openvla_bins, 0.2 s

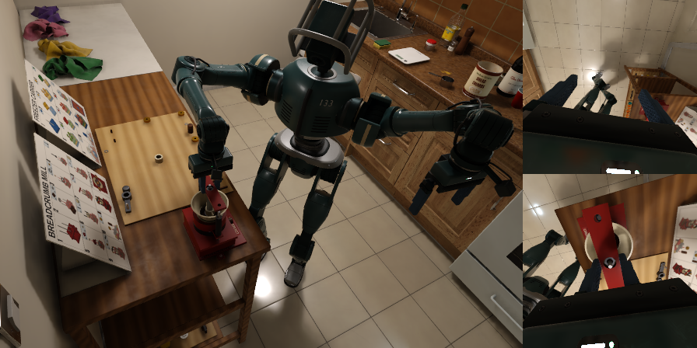R -148 36 1000, -13 70 70, -88 25 -41, 33. L 394 67 780, -10 70 70, -94 16 -29, 110. Base. Camera 989, 10 -70 -71

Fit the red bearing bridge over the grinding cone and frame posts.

127 132 132 128 127 128 0 128 128 128 128 128 128 255 128 128 128
